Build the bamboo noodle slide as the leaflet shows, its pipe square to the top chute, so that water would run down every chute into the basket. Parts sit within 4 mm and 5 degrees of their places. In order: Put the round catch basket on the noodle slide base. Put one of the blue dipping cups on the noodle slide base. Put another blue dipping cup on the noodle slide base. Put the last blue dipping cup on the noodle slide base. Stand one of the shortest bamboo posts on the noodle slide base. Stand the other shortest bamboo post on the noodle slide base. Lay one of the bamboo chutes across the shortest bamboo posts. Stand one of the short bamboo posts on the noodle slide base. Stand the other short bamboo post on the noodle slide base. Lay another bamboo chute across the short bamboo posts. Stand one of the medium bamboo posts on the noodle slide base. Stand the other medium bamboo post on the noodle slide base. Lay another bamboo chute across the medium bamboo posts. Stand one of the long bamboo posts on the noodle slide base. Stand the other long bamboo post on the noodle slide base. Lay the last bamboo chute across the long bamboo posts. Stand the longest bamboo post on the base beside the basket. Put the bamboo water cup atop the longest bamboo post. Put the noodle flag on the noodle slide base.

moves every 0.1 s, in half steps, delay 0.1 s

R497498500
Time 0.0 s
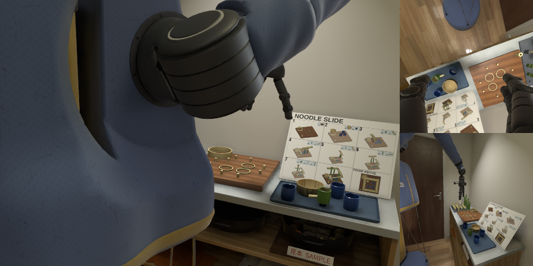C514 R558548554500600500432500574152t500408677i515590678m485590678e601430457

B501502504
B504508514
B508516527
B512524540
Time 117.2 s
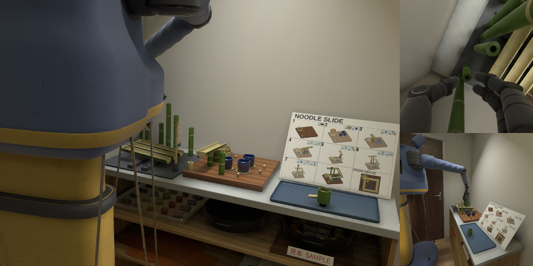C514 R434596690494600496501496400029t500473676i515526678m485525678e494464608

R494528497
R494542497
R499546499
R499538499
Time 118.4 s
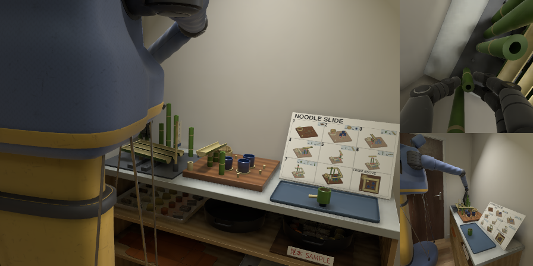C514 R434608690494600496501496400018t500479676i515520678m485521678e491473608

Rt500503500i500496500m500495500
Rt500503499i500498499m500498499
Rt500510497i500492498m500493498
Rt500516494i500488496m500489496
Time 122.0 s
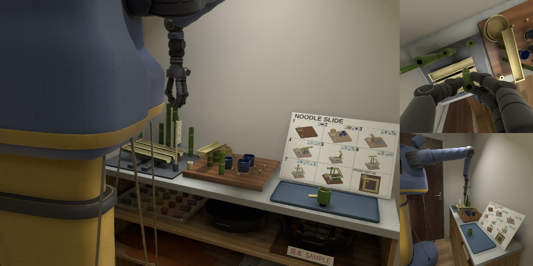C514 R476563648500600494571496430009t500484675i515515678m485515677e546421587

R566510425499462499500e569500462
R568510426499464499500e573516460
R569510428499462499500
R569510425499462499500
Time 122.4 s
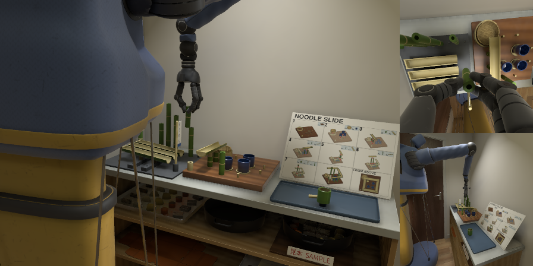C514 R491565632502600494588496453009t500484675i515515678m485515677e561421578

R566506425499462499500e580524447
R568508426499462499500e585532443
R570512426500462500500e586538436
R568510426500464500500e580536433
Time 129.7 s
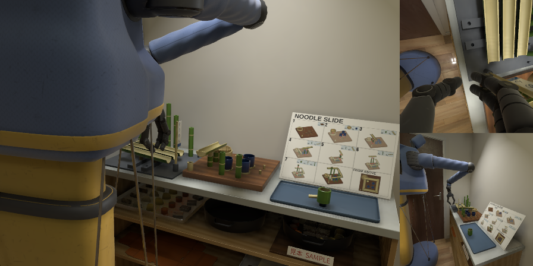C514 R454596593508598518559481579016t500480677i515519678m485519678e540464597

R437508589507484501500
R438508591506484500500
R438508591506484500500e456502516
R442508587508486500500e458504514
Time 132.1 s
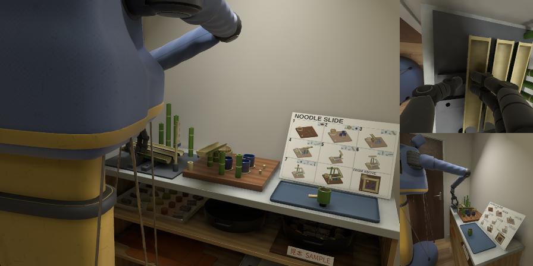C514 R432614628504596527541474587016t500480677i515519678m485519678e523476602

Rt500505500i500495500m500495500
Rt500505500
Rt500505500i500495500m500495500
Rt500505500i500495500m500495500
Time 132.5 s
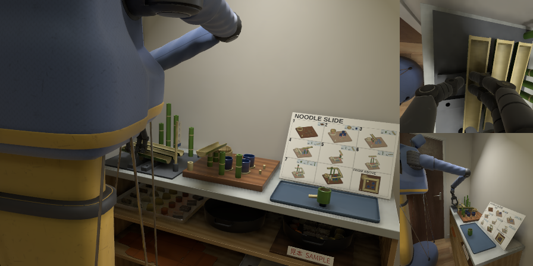C514 R432614628504596527541474587006t500485677i515514678m485514678e523476602

Rt500505500i500495500m500495500
R497496497t500501500i500499500m500499500
R497490497t500506497i500496498m500496498
R497482500t500511494i500492496m500492496
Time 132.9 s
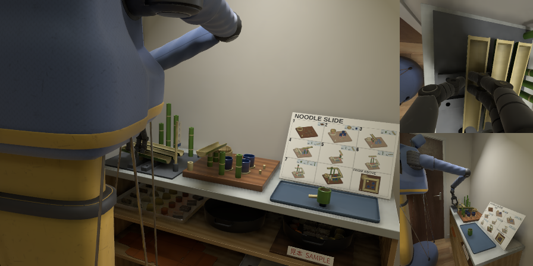C514 R432613627504596527541474587001t500487677i515511678m485512678e523476602

R497476500t500515493i500489495m500489495
R497472497
R497472497
R497476500
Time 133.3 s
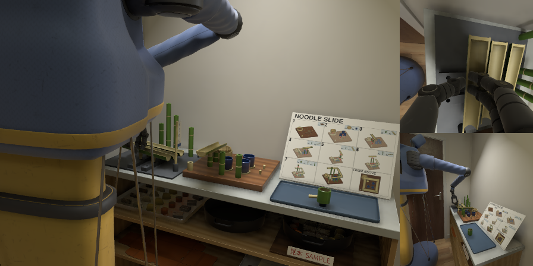C514 R432608627504596527541474587000t500489676i515511678m485511678e524472603

R497486500
hold
hold
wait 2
R497480497
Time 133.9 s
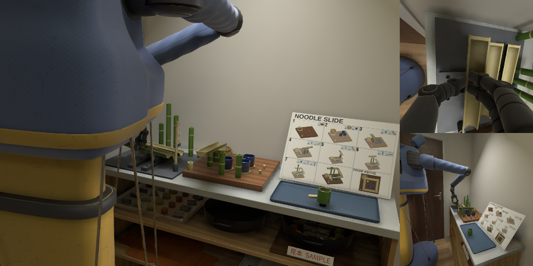C514 R432607628504596527541474587000t500489676i515511678m485511678e524471603

R497458497
R499430499
R499408499
R496394499
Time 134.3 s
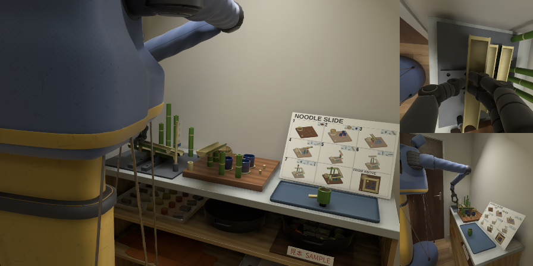C514 R432596628504596527541474587000t500489676i515511678m485511678e525462602

R497388500
R497386500
R497386500
R499388499e511422486
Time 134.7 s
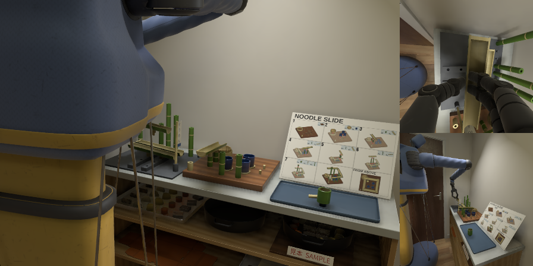C514 R432573627503596527541474587000t500489676i515511678m485511678e528445601

R500388497500504500500e511422483
R514394491499516499500e517426480
R532408484499530499500e517428477
R551442480499544499500e507412473
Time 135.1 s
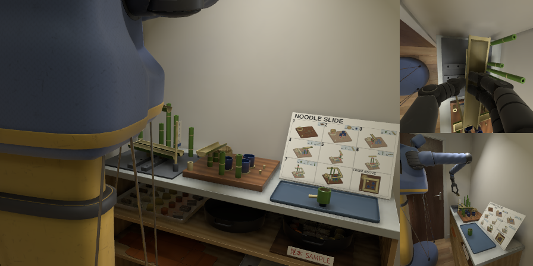C514 R435550626505596527548474584000t500489676i515511678m485511678e531428596

R562482474499556499500e487400473
R568506471500562497500e476410476
R571516471500562497500e490444482
R572522470499562499500e500460483
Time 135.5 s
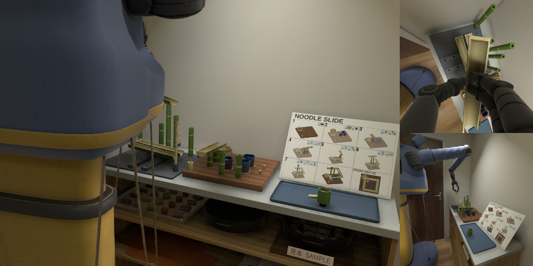C514 R449547621516596522577474558000t500489676i515511678m485511678e528410591

R573522471499562499500e510480487
R573520471500562497500e527504493
R573522471499560499500e542524494
R571522471499560499500
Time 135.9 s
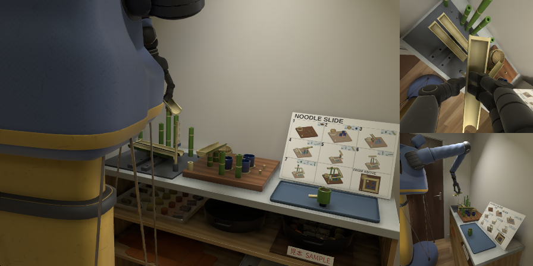C514 R465552615525596512595473517000t500489676i515511678m485511678e533409588

R571520471500560497500
R571520471500562497500e551524486
R572520470500562497500e537498480
R573520471499562499500e541496476
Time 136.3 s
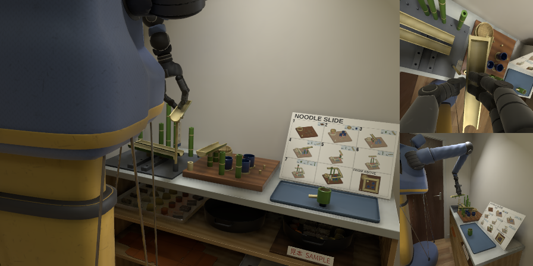C514 R482558609528596500593473474000t500489676i515511678m485511678e543412585

R571520471499560499500e559516474
R573520471499560499500e575532470
R575522473499560499500e583538464
R576522471497562500500e585536457
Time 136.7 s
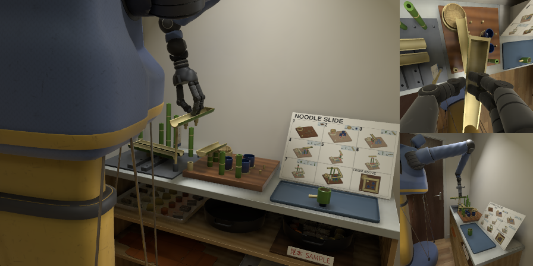C514 R498562603526596487572472436000t500489676i515511678m485511678e558416578

R573520471499560499500
R573518471499560499500
R573520471499560499500
R575522470499562499500
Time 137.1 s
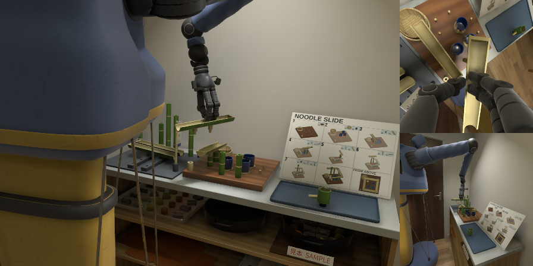C514 R514567597517596476536471411000t500489676i515511678m485511678e576424567

R575520470499560499500e586536428
R575520470500560500500e579532423
R573520471500560500500e580540416
R572520470499560499500t500513494i500489495m500489495e580554411
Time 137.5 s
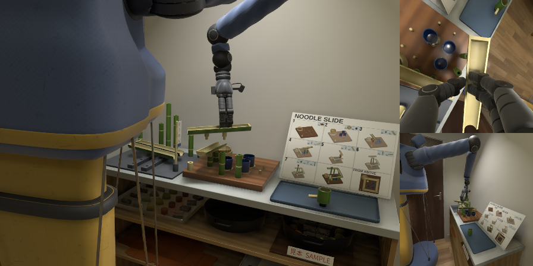C514 R531572590504595470493470405000t500489676i515511678m485511678e594431550

R565522471499554499500e569550416
R544526481500536500500e542538446
R521526490500518500500e517528480
R503522497e506520497
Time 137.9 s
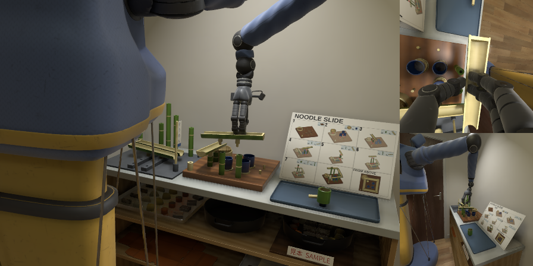C514 R543578585494595469462469412000t500489676i515511678m485511678e603439538

R497514500501502499500e501512501
R499508499
R500502497
hold
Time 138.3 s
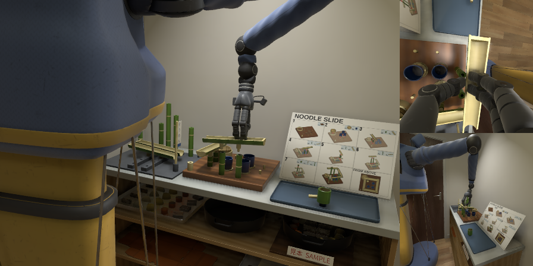C514 R543582585494595470461470413000t500489676i515511678m485511678e604441538

hold
hold
hold
hold
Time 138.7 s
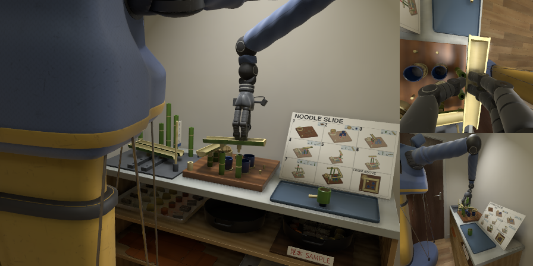C514 R543582585494595470461470413000t500489676i515511678m485511678e604441538

R499500504499500501500
R501504510497500503500
R503504511496502504500
R504504510
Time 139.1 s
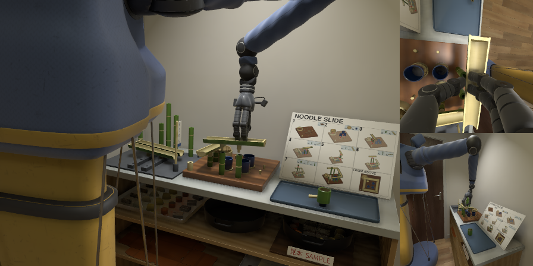C514 R544583587492594468461468414000t500489676i515511678m485511678e603442539

R503502506499500501500
R499500501
R497500500
R497504500
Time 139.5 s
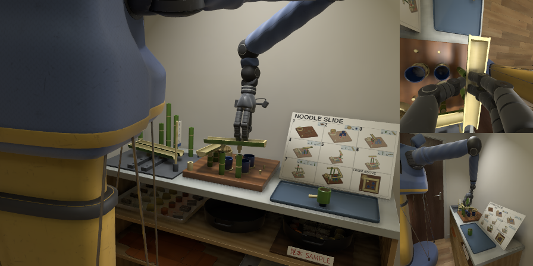C514 R544584588491594467461467414000t500489676i515511678m485511678e603442540

R499506499
R499508499
R497508497
R496510499
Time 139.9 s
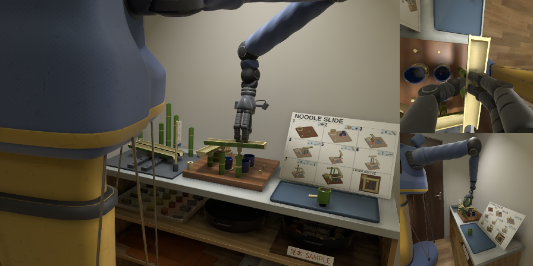C514 R545586588491594467461467414000t500489676i515511678m485511678e602444541

R496512499
R497510497
R497506497
hold
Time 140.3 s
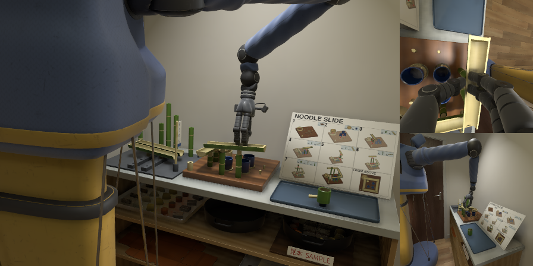C514 R544589588491594467461467414000t500489676i515511678m485511678e602446541

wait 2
Rt500509496i500492497m500491496
Rt500503499i500497499m500497499
Rt500499500i500501500m500501500
Rt500498500i500502500m500502500
Rt500497500i500503500m500503500
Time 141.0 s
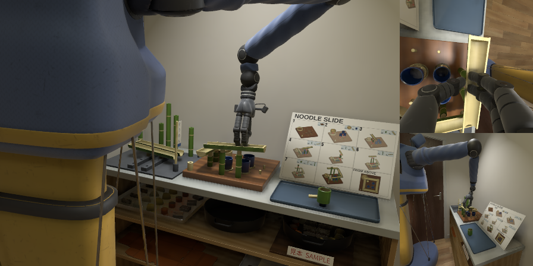C514 R544589588491594467461467414003t500487676i515512678m485512678e602446541

Rt500496500i500504500m500504500
Rt500495500i500505500m500505500
Rt500496500
hold
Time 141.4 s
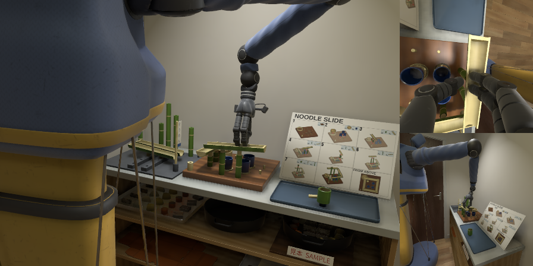C514 R544589588491594467461467414012t500482676i515517678m485517678e602446541

hold
R499494499
R499480499
R494462503e500480494
R479448521503502500500e490474507
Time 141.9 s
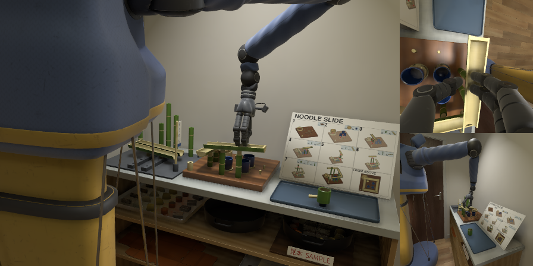C514 R545587588491594468461467414014t500481677i515518678m485518678e603443540

R463446545504504499500t500495500i500504500m500504500e480472523
R448462570507506496500t500492500i500508500m500508500
R437484584508506497500
R432494591508506497500
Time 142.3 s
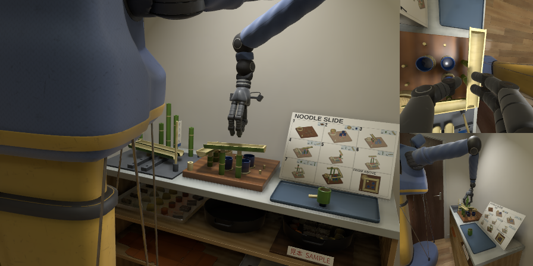C514 R536578600492596472458471414025t500475677i515523678m485523678e596439549

R434498589511508497500
R432498588513508496500e449504562
R435498585511506497500
R432496588511506497500
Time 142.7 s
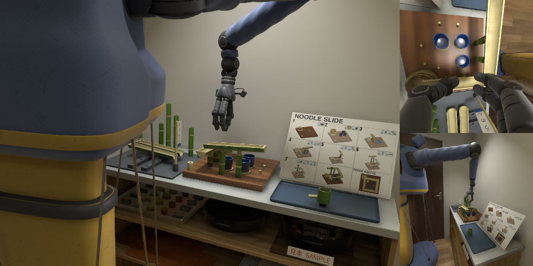C514 R523578619493597479453478415030t500473677i515526678m485526678e585440563

R432498588513508496500
R434500589513508496500
R434498589511506497500e434508558
R434498589513506496500
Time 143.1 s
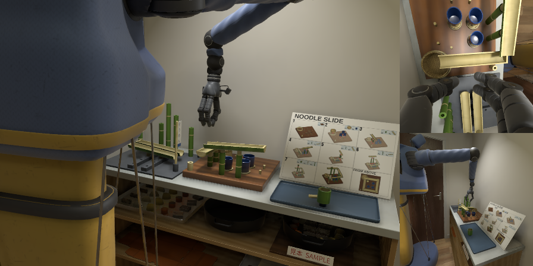C514 R508578639494599486448485416030t500473677i515526678m485526678e571442576

R432496588513506496500
R435498582510508496500
R442502575510506496500
R458512554508504497500
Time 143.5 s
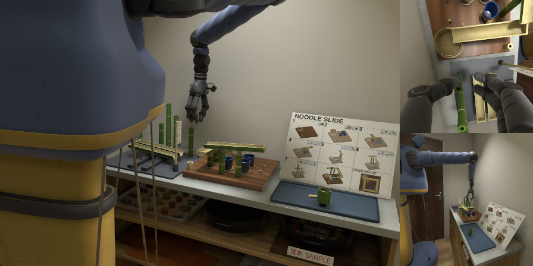C514 R495579658497600493443492418030t500473677i515526678m485526678e556444587

R477520528507502499500
R493520507
R499514499
R500508497
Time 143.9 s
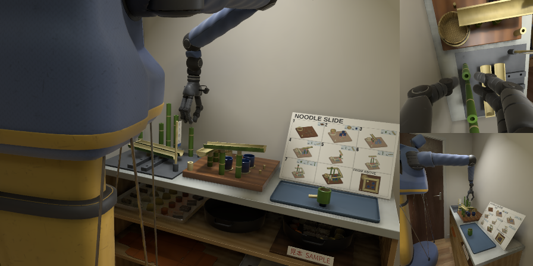C514 R491583664498600496442496418030t500473677i515526678m485526678e553448589

R497504497
hold
hold
hold
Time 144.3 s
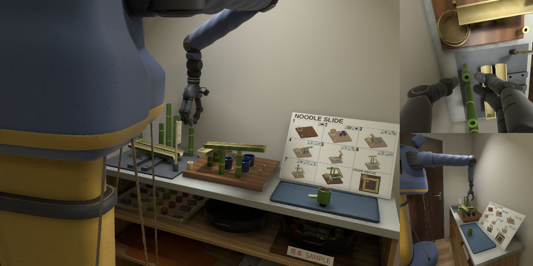C514 R491584664498600497442496418030t500473677i515526678m485526678e553448590

hold
R500514500e490512507
R500532500e489520509
R499548499
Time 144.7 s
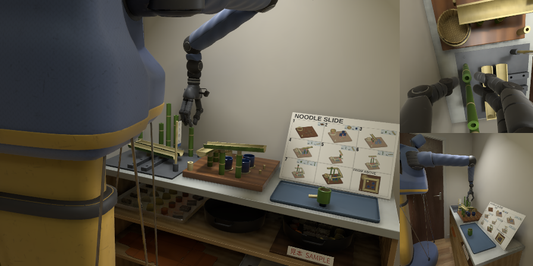C514 R491587664498600497442496418030t500473677i515526678m485526678e552450590

R500554497
R499544499
R499526499
R497512497
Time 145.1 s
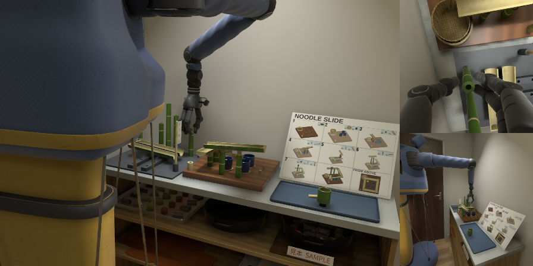C514 R491597665498600496442496418030t500473677i515526678m485526678e551456591

hold
R499496499
Rt500504500i500496500m500496500
Rt500505500i500495500m500495500
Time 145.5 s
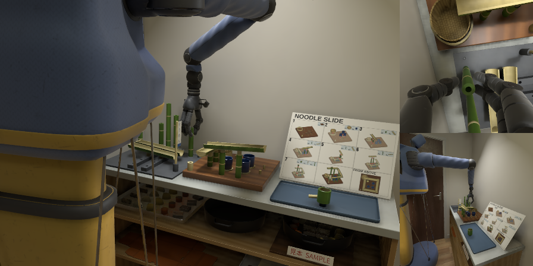C514 R491598664498600497442496418029t500474677i515525678m485525678e551456591

Rt500505500m500495500
Rt500505500i500495500m500495500
Rt500505500i500495500m500495500
Rt500501500i500499500m500499500
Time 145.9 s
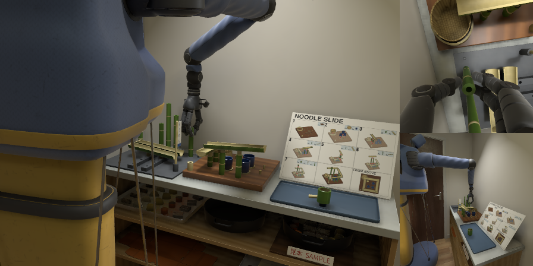C514 R491598665498600497442496418016t500480677i515519678m485519678e551456591

Rt500506498i500496499m500495499
Rt500511496i500492497m500491497
R497496497t500507497i500494498m500494498
R497488497t500506498i500494498
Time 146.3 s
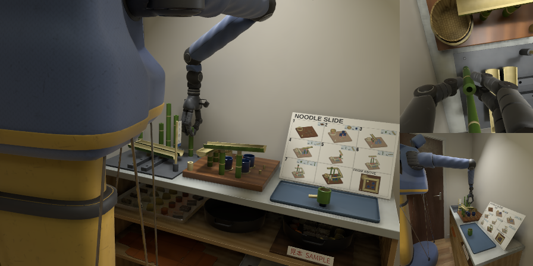C514 R491598664498600497442496418011t500483676i515517678m485516678e551456591

R499480499m500495498
R499474499t500508498i500493498m500494498
R497474497t500508497
R496474499m500495498
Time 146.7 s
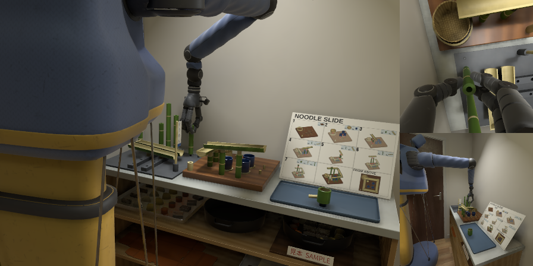C514 R492593664498600497442496418011t500483676i515517678m485516678e552454591

R496478499t500506497i500494498
R496486499t500505498m500496499
hold
Rt500506498
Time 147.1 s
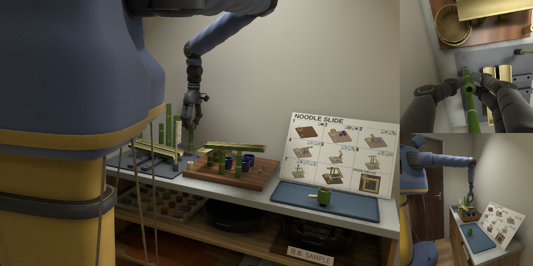C514 R491591664498600497442496418011t500483676i515517678m485516678e552452590

Rm500495498
R499494499t500508497i500492498m500494498
R499478499t500515493i500487495m500488495
R499458499t500520491i500484493m500485494
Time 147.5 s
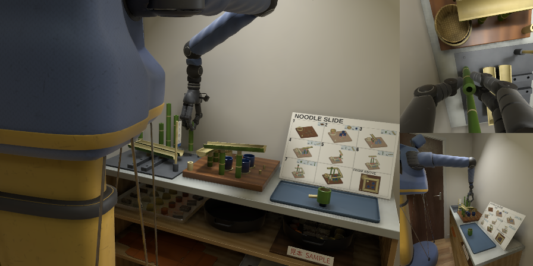C514 R491589665498600497442496418010t500483676i515517678m485516677e553451590

R500430494500502500500t500520491i500484493m500485494e504458493
R507410487t500520491i500483493m500484494
R525406472500508500500t500521490i500482493m500484493
R548420455497514500500
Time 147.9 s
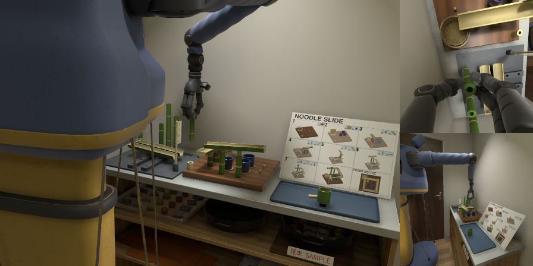C514 R494573662498600497440497420009t500484675i515516677m485515677e558440585

R566450439497520500500
R579476429497522500500e582492437
R580498422497522500500e582502435
R579500423499524499500e573502435
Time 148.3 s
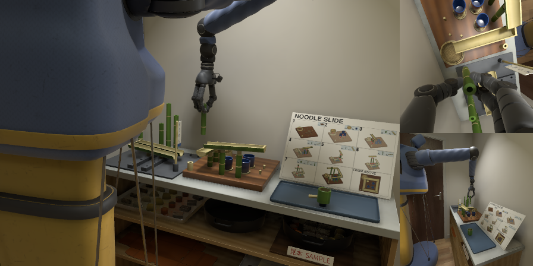C514 R510566647497600497429496430009t500484675i515516677m485515677e575437571

R579502423499524499500e572504430
R579500423497524500500
R579500426497522500500
R580502425497522500500
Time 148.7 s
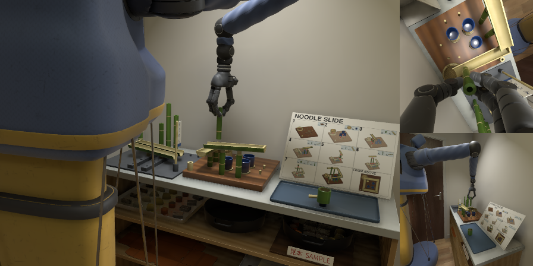C514 R528567631497600497417496444009t500484675i515516677m485515677e592438555

R582502423497524500500e566512413
R582500423499524499500e562508409
R580500425499522499500e559510406
R577502425497522500500e555514405
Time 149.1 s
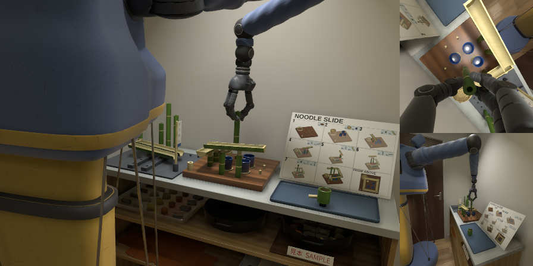C514 R546568615496600497409495459009t500484675i515516677m485515677e605440534

R579504426497524500500e548520409
R575514428499522499500e543524411
R558534445499516499500e529528439
R539556460499512499500e518534465
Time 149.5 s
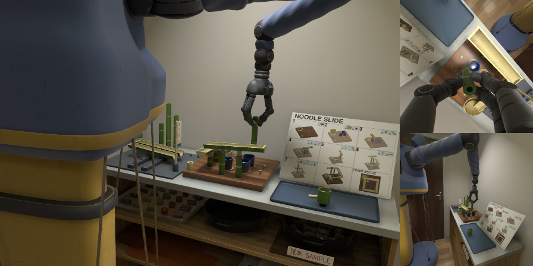C514 R562572601495600497404495473009t500484675i515516677m485515677e614444516

R518556482e508530489
R504546493e501524504
R497526500
R496514499
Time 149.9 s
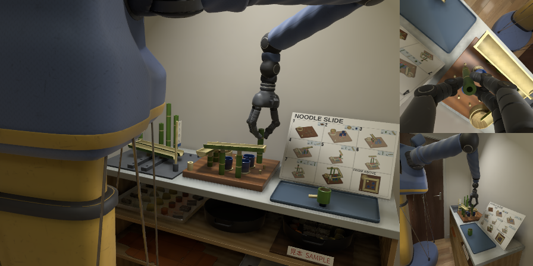C514 R565583599496600496403495476009t500484675i515516677m485515677e615449516

R497506497
R497502497
R497500497
hold
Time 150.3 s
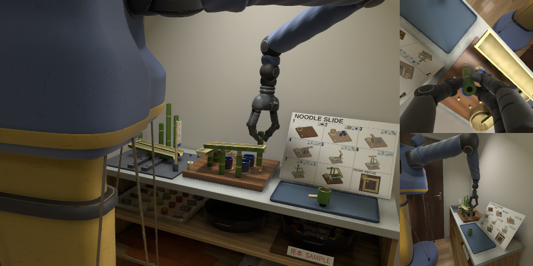C514 R565584598496600497403495476009t500484675i515516677m485515677e615449516

hold
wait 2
R500500492
R503504486
R504506484
